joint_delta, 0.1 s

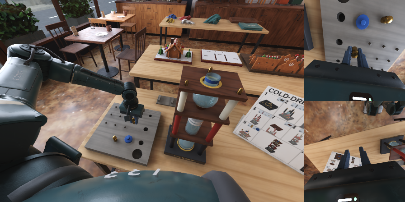R joints 81 83 -58 123 -77 110 -150, 327 -359 1101, -1 1 -100, -21 98 1, 30. L joints 90 57 -123 104 81 -57 61, 410 299 820, 0 0 -100, -19 98 0, 18. Torso joints 427. Base. Head 27 45. Camera 102 37 1358, 63 32 -70, 45 -89 0

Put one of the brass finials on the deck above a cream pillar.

L549528520594503433552496 B500500500
